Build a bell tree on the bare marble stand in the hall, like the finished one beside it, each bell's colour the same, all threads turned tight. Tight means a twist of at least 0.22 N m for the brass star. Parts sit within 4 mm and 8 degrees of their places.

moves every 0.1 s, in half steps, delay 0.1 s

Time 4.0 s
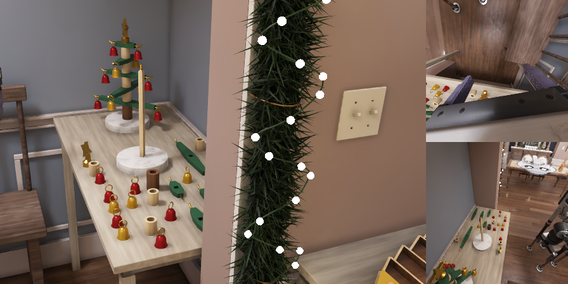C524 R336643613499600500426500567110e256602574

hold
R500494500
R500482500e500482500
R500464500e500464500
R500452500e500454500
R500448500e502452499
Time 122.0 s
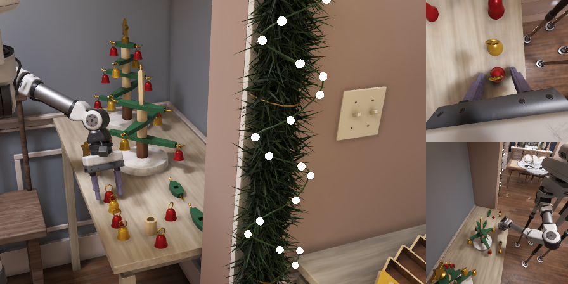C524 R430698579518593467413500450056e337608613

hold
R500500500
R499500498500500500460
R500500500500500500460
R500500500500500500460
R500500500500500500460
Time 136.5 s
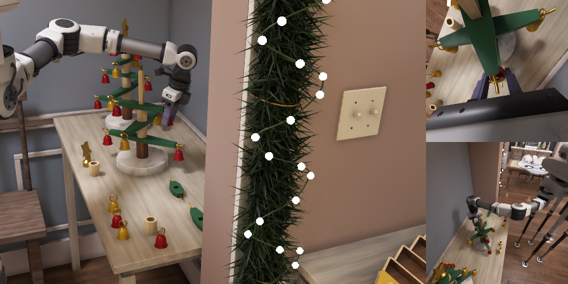C524 R469657634475596511539500592048e395586617

hold
hold
hold
hold
R503486497
R507466496
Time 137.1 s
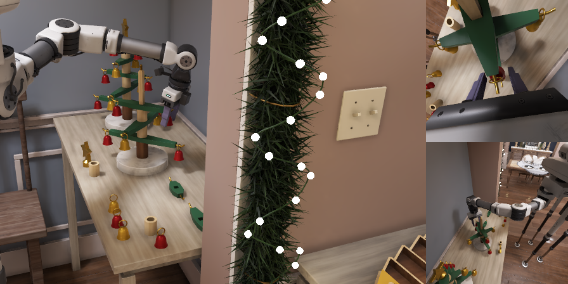C524 R469655633475596511539500592048e395585616

R510434493501500502500
R510408491501502504500
R503396489501504504500
R488398489502508506500
R466404489504518507500
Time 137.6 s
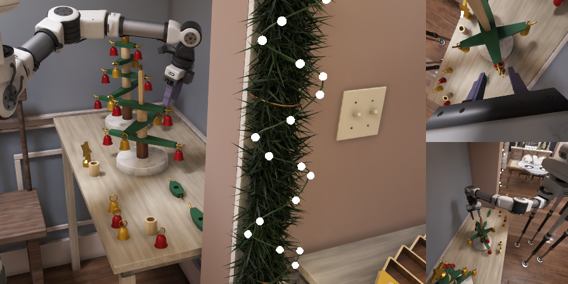C524 R470633631472595513542500591048e396574613

R442416486504526507508
R411442483505532509500e414456499
R392470480505536509500e392468501
R382500481504538507500
R382522481506536507500
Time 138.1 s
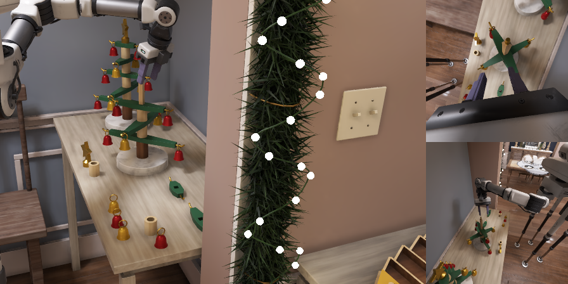C524 R443621626472592527569499572056e372562612

R386546482506536507500
R395564484506534507500
R406582486504532507500
R420596491504530505500
R438608494505528503500
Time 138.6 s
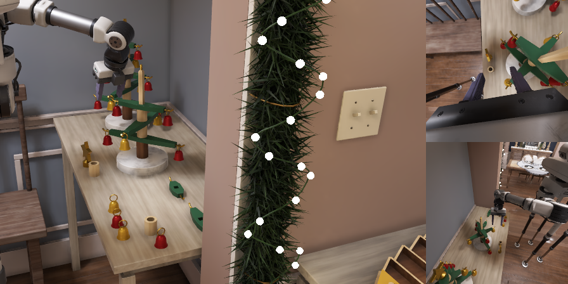C524 R420638623477589539586500551056e345566609

R451616496505526503500
R464620498505522503500
R473620502505518503500
R484614501504514501500
R489600499502510501500
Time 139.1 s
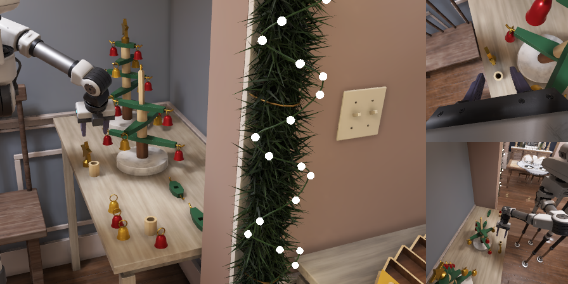C524 R411670622484587546594500533056e340581612

R496574499
R498548501502500499500
R500522500
R500506500
hold
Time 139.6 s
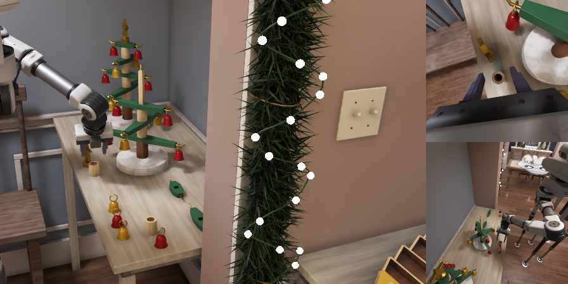C524 R410681622484586548595500531056e341588614

hold
R499510498
R498524494
R498544494
R499554496
R499548498
R499536498
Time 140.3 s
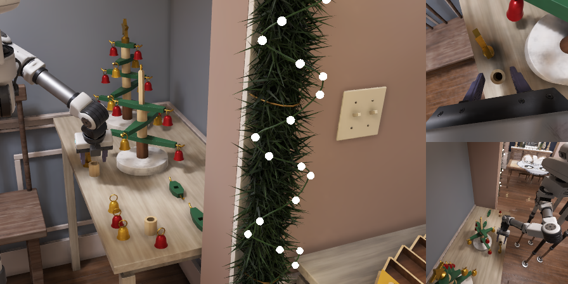C524 R410691621484586548595500531056e343596615

R502524499
R500518500
R500510500
hold
hold
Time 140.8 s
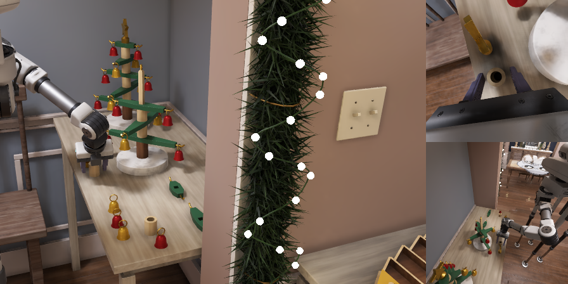C524 R410696621484586548595500531056e344599616

R500500500500500500460
R500500500500500500460
R500500500500500500460
hold
R500500500500500500460
R500500500500500500467
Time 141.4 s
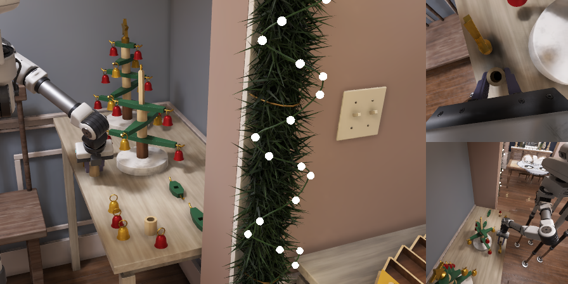C524 R410696621484586548595500531032e344599616

hold
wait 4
R500482500
R500460500
R501426502
R501398502498502501500
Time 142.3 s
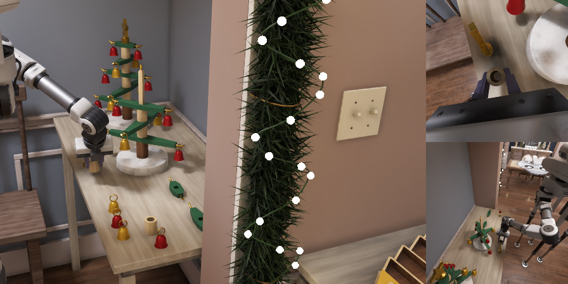C524 R410688621485587548595500531032e342594615

R504380505498508501500
R509374508501516502500e474402468
R521370513501526502500e466416464
R530370516500534500500e454452464
R539372520500538500500e455494476
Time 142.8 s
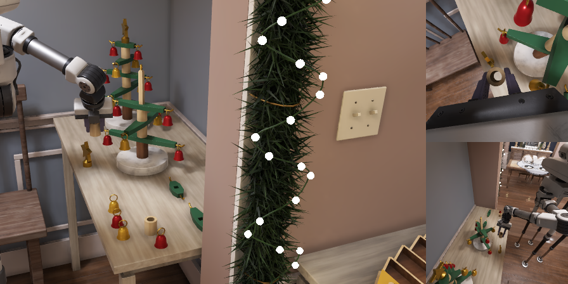C524 R415651624495587549599500510032e333573607

R547374524502542499500e470500484
R554376528500544500500e485482486
R557378529500546500500e497476489
R554378528500544500500e502476491
R548378529501540498500e508484498
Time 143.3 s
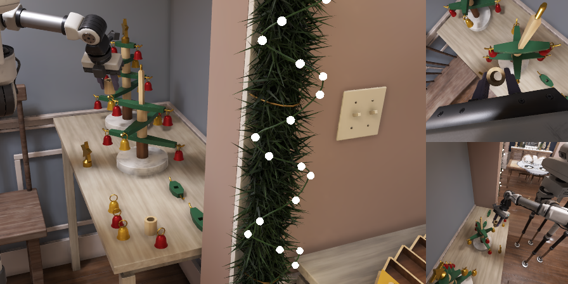C524 R427621630512587548597501474032e330569603

R547394530501534498500e520514517
R545418530500528500500e531522526
R540452530500518500500
R534478523
R518494511
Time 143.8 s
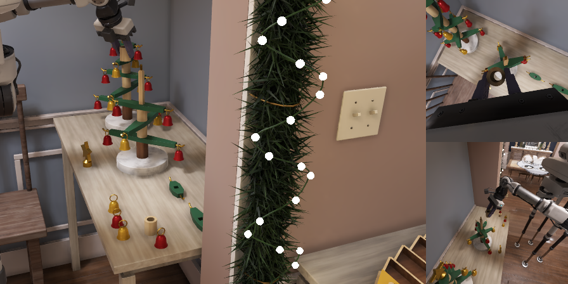C524 R438602637522587544589500455032e337570607

R506500505
hold
hold
R512504507
R525506515
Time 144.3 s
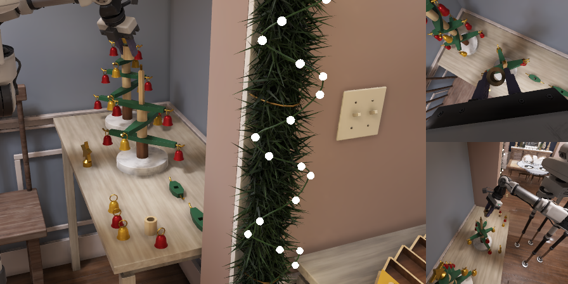C524 R440602638523587545589500455032e338570608

R539512524
R542518527
R530524518
R514528506
R502528501
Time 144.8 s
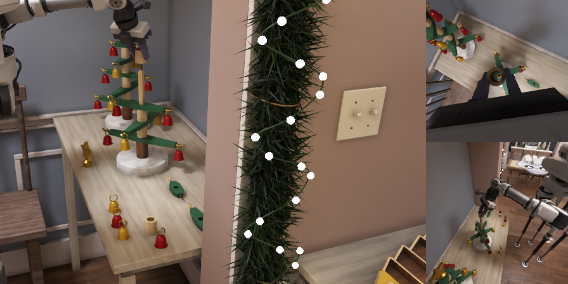C524 R448608643522587545589500455032e345572611

R500526500
R500526500
R500528500
R500528500
R498532501
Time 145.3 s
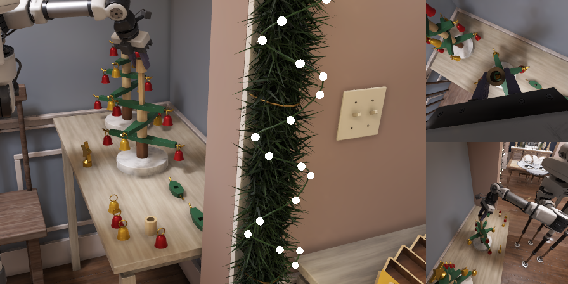C524 R448615643523587545589500455032e345575612

R498548501
R500568500
R501582502
R501586502
R500570500
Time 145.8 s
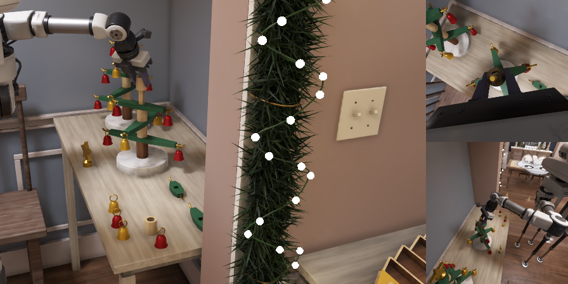C524 R448635643522587545589500455031e344583614

R500548500
R500530500
R500518500500500500519
R500510500
hold
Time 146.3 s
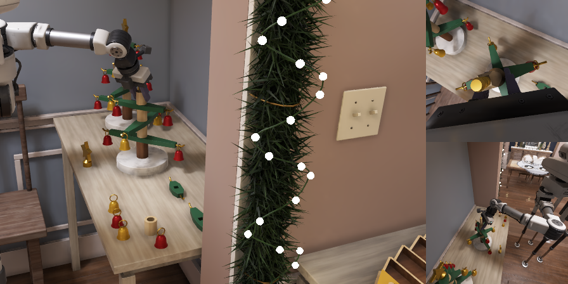C524 R448641643523587545589500455031e344587615

hold
hold
hold
hold
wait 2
R493490490502508499500
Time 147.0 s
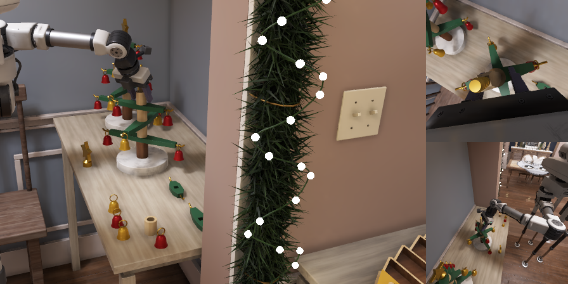C524 R448641643523587544589500455050e344587615

R484482475502520499500
R467486447500542500500
R454502418500562500500
R458524396500576500500
R473542383499586502503
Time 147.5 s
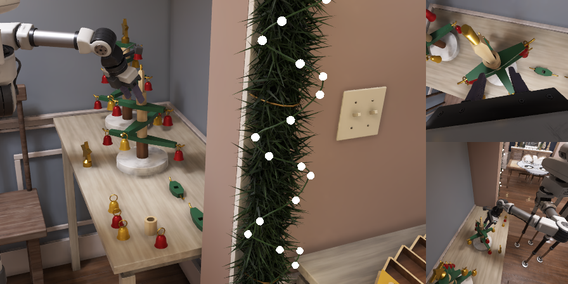C524 R441640630537586535568500427050e326590607

R507550379499588502500
R537552380499586502500
R564550387498582501500
R578546397498576501500
R586542403501568502500
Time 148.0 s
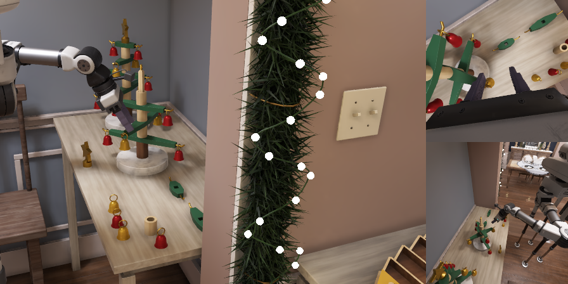C524 R451653597549587496491500400053e332601611

R589538408501564502500
R593536412500560500500
R591534414500556500500
R592534416500552500500
R592534416501550502500e642530506
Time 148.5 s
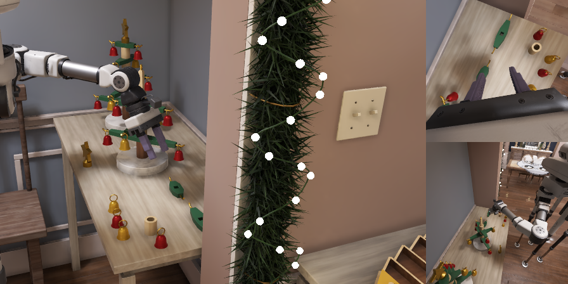C524 R472662575540588473444500417053e367607620

R592538416500550500500e643538490
R588542419500550500500
R578548426500548500500
R565554439502544499500
R541548463502530499500
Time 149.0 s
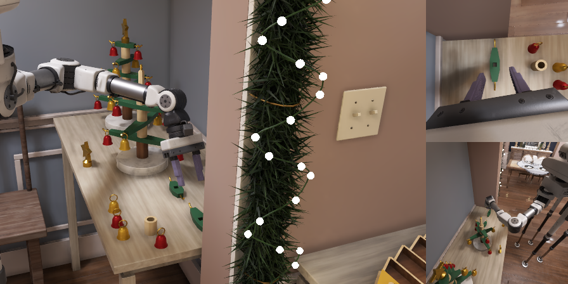C524 R495674554523588459413499451053e401617615

R520538482499516498500
R505520496499506498500
hold
hold
R501514504
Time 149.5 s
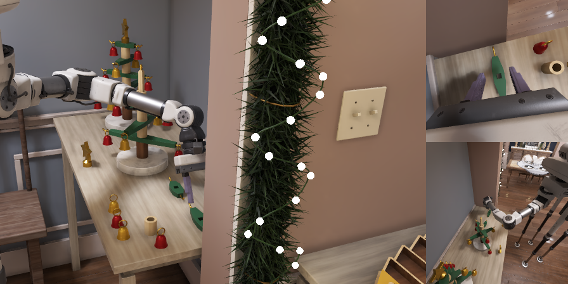C524 R499681551518588457408500461053e405620612

R502530506
R502552506
R502566506
R501560504
R501544502
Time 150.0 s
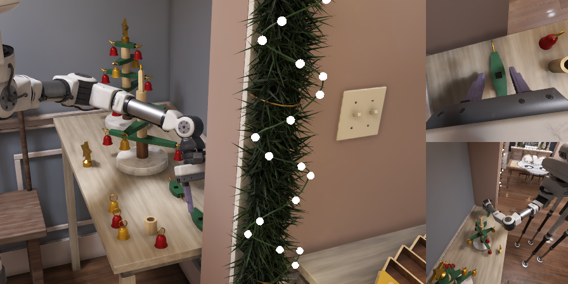C524 R499692552518588456408500461053e406626611

R501530502
R500522500
hold
hold
hold
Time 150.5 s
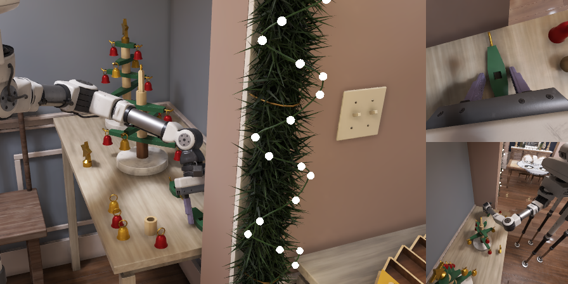C524 R499699552518588457408500461053e406628610

R500500500500500500460
R500500500500500500460
R500500500500500500460
R500500500500500500460
R500500500500500500464
hold
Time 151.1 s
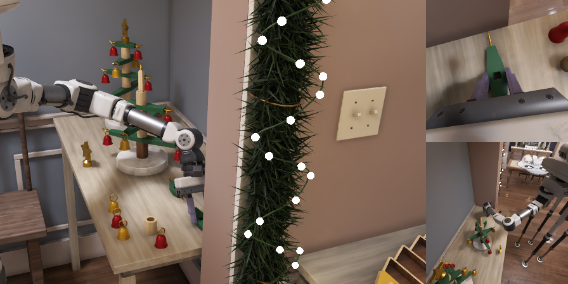C524 R499699552518588457408500461035e406628610

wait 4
R499484502
R495466504
R492438507500496500500
R486416510500490500500
R480396516500482500500
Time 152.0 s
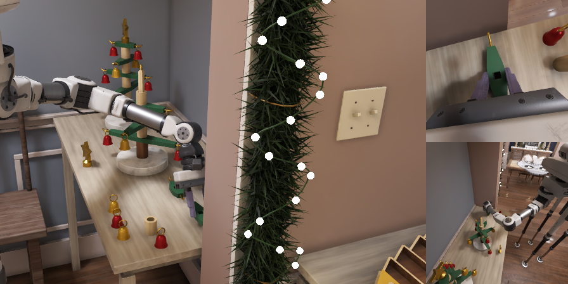C524 R498689553520588457409500459035e403622613

R473384521501474502500
R470378524500472500500
R468378526500472500500e449442519
R467382529498470501500e444442517
R466384531498468501500
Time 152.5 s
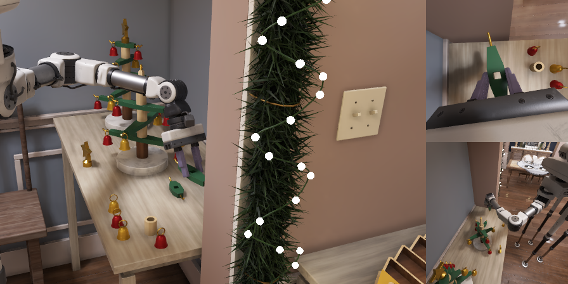C524 R490655560531588464423500436035e389605619

R462384534500468500500
R460384539500466500500
R456388542501460502500
R454392547501456502500
R448400557500450500500
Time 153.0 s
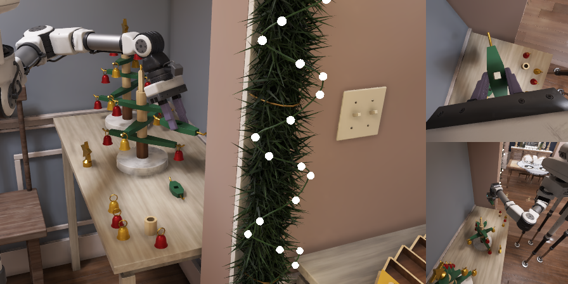C524 R479624571541589477451501413035e372585619

R443408567498442501500
R436422578498434501500
R430436588500426500500
R425456598500418500500
R423474605500414500500e420472463
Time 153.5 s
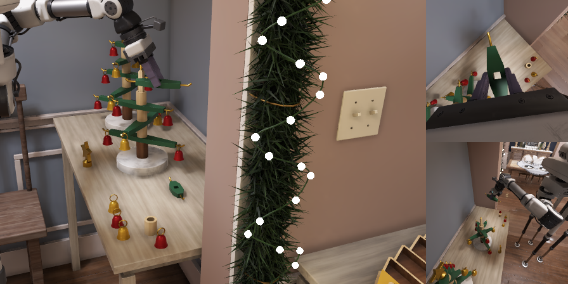C524 R461605593547588506512500401035e347569610

R421490612500412500500e438492473
R421498613500412500500e452504481
R421504613501412502500e466502485
R427506612501416502500e483504493
R447506595500428500500e501508504
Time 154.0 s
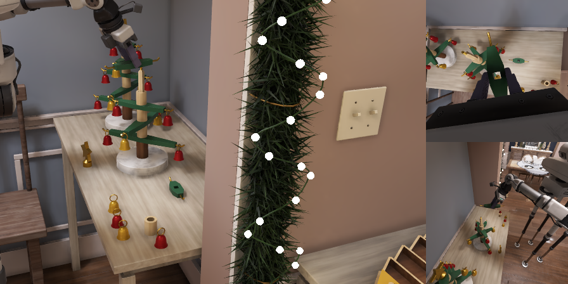C524 R442604619531588535575500434035e334569605

R468506574500444500500e512502507
R490506551501466502500
R505504530501486502500
R508502512
hold
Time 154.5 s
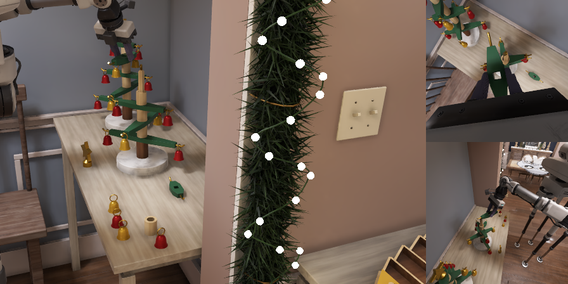C524 R437605634517588544593500464035e338569607

R501500502
hold
R502500501
R513500509
R527502519
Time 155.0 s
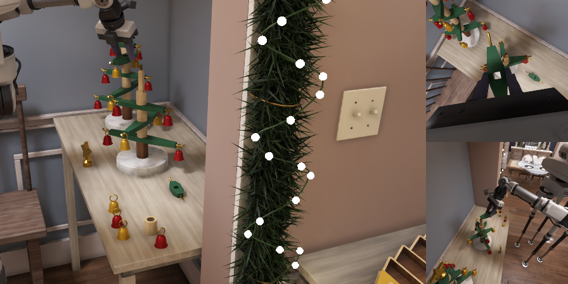C524 R437605635517588544593500464035e339569607

R543504531
R548508536501500498500
R538516528
R522524518
R511528509
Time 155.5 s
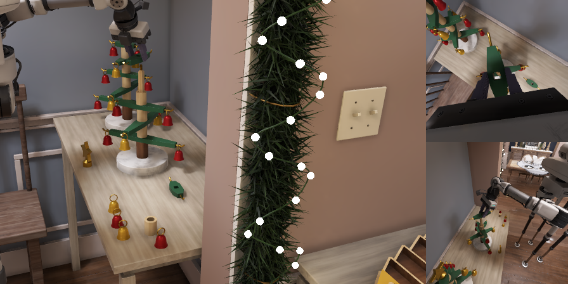C524 R447609643517588544593500464035e348570611

R503528503
R500526500
R499528498
R499528498
R500530500
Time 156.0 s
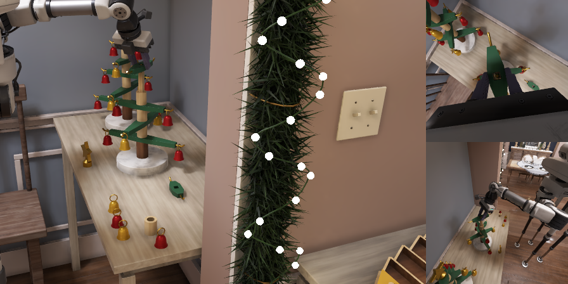C524 R448616643518588544593500464035e347573612

R500546500
R501560502
R500558500
R500546500
R500534500
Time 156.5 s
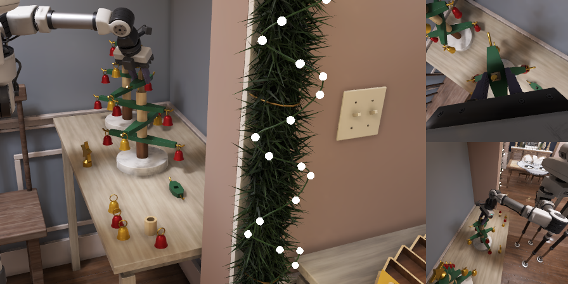C524 R448628643517588544593500464035e347579614

R501522502500500500517
R501510502
hold
hold
hold
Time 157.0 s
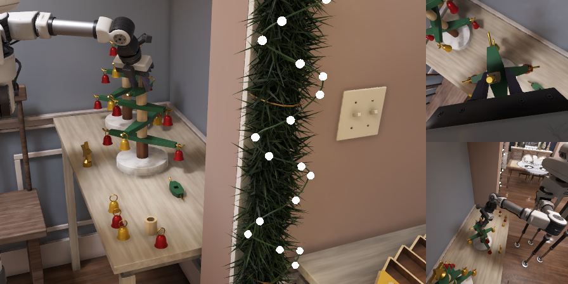C524 R448632643518588544593500464047e347580614

hold
hold
hold
R497490490500504500500
R494480479500512500500
R484466455500532500500
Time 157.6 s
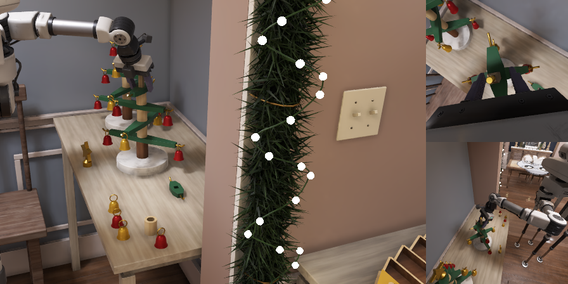C524 R447630641519588543592500460052e345580613

R476460428499556502500
R470462407499576502500
R466472393499590502504e420542472
R465486398497594503500e432560476
R466498408497596505500
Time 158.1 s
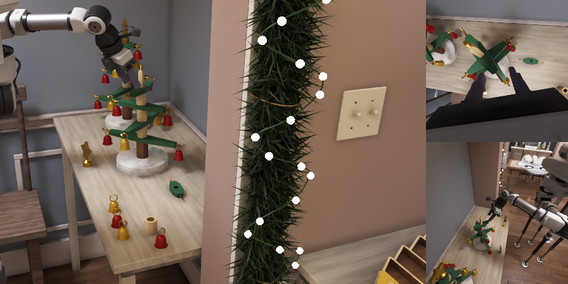C524 R441622620539589525553500415052e327586607

R471514417499596504500
R475528424499596504500
R480550427499596504500
R483570428500594506500
R490590426502588506500
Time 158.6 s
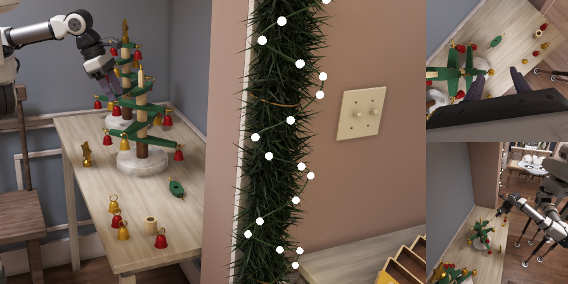C524 R434630599540591488470501405056e324604606

R496604424501580504500
R501612427501570504500
R505614432502560501500
R509614433502552501500
R510612434502546501500
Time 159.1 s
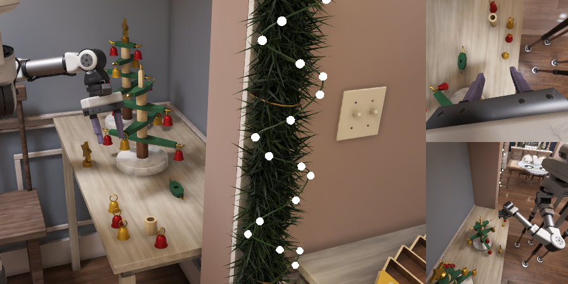C524 R433658579522592468417500444056e333621609

R511600445502538501500
R508582456502530501500e537538504
R505558469502518499500e525530499
R504538480e511522497
R503520491
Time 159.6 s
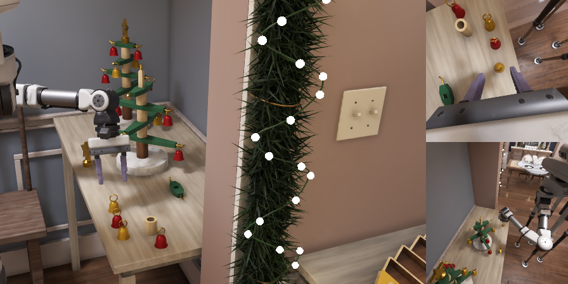C524 R436680567512593464405500469056e340630610

hold
hold
hold
hold
R499512498501498502500
R499528496
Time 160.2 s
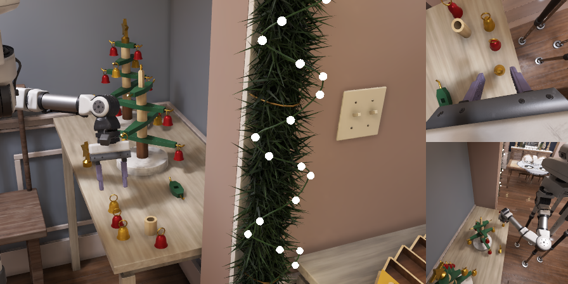C524 R436683566512593465405500468056e341631609

R500546494500498500500
R501558496
R499552498500498500500
R500538500
R500526500
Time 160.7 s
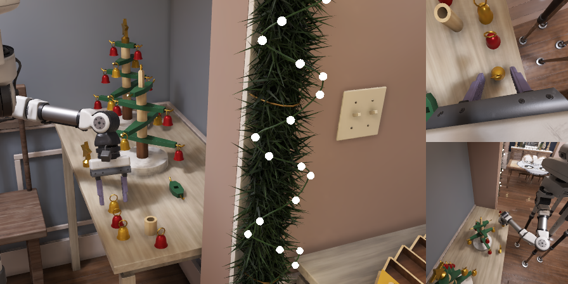C524 R436696565512593465406500466056e340635607

R500520500
hold
R500504500
R500500500500500500460e499506496
R500500500500500500460
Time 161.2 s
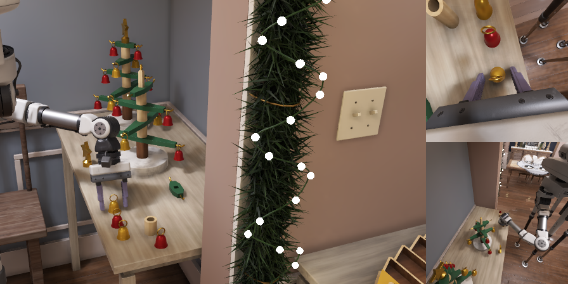C524 R436698565512593465406500467056e340637607

R500500500500500500460
R500500500
R500500500500500500460
R500500500500500500467
hold
